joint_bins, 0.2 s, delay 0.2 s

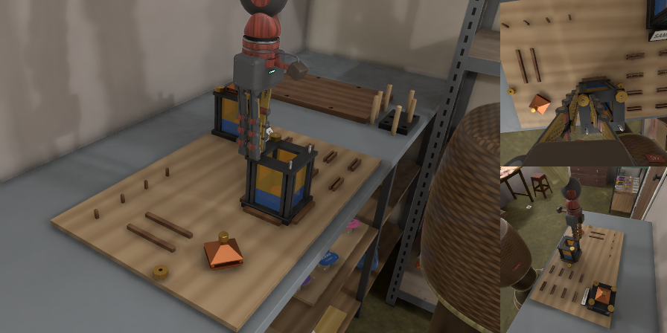R joints -33 14 37 95 0 33 28, 468 288 157, 0 0 -100, 9 -100 0, 23. Torso joints 321. Camera -21 871 546, 56 -66 -50, -74 -67 5

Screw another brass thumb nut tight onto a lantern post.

128 128 128 128 128 128 128 67 128
